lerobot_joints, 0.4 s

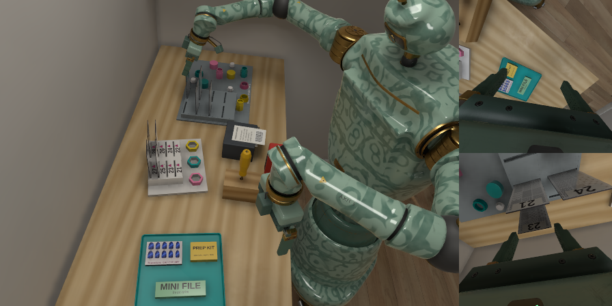R joints 101 77 -97 85 -122 81 -171, 527 -554 157, 29 -12 -95, 38 93 0, 74. L joints 116 45 -94 94 142 -119 89, 521 245 277, 0 0 -100, 0 100 0, 110. Torso joints 284. Base. Camera 788 605 955, -26 -63 -73, -95 30 8
{"right_j1.pos": 101.1, "right_j2.pos": 77.2, "right_j3.pos": -96.8, "right_j4.pos": 85.1, "right_j5.pos": -122.4, "right_j6.pos": 81.5, "right_j7.pos": -171.0, "right_grip.pos": 67, "left_j1.pos": 116.0, "left_j2.pos": 45.0, "left_j3.pos": -94.4, "left_j4.pos": 93.8, "left_j5.pos": 142.2, "left_j6.pos": -118.7, "left_j7.pos": 89.3, "left_grip.pos": 100, "t1.pos": 283.7, "forward.pos": 0.0, "left.pos": 0.0, "turn_left.pos": 0.0}

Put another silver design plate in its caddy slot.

{"right_j1.pos": 97.9, "right_j2.pos": 76.8, "right_j3.pos": -97.2, "right_j4.pos": 84.7, "right_j5.pos": -121.4, "right_j6.pos": 77.1, "right_j7.pos": -168.8, "right_grip.pos": 67, "left_j1.pos": 116.0, "left_j2.pos": 45.0, "left_j3.pos": -94.4, "left_j4.pos": 93.9, "left_j5.pos": 142.2, "left_j6.pos": -118.7, "left_j7.pos": 89.3, "left_grip.pos": 100, "t1.pos": 283.7, "forward.pos": 0.0, "left.pos": 0.0, "turn_left.pos": 0.0}
